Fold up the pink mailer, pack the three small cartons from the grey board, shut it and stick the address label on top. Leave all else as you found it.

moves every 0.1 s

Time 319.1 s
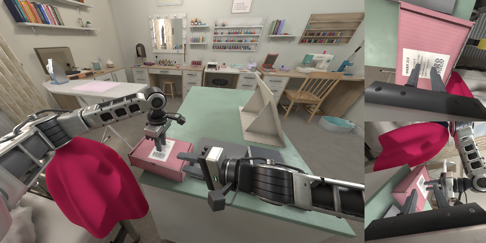C534 R501576311420536547469407518041e612554261 L479595342500600500466500406014e414550312 E516534

R514484494499487500500 L500509500
R512487494499488500500 L500508500
R511489496500491500500 L499502500
L499492500
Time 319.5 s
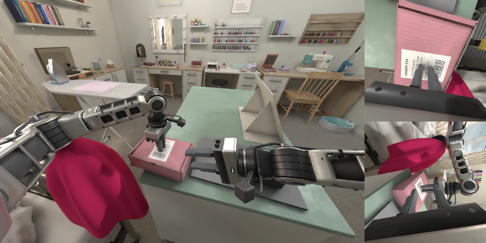C534 R506571309413536535467407513041e615529261 L479596342500600500466500406014e414551312 E516534

R501499501 L499487500499500500536
L500490500
R500500500
hold
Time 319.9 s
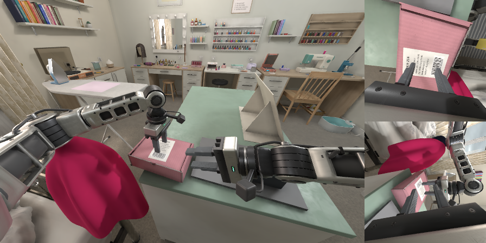C534 R506571309413536535467407513041e615526261 L479593342500600500466500406050e414550312 E516534

L501502501
L500506500
L500510500
L500512500
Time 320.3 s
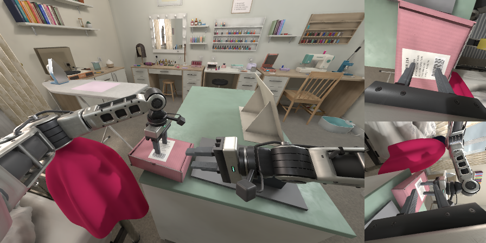C534 R506571309413536535467407513041e615526261 L479596342500600500466500406050e414551312 E516534

L500505500
L500493500
L500488500500500500537
L501490500
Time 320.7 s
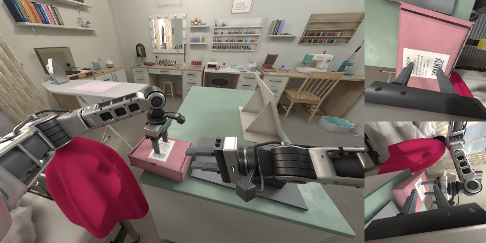C534 R506571309413536535467407513041e615526261 L479593342500600500466500406074e414550312 E516534

hold
L500500500
L500502500
L500507500e500499500
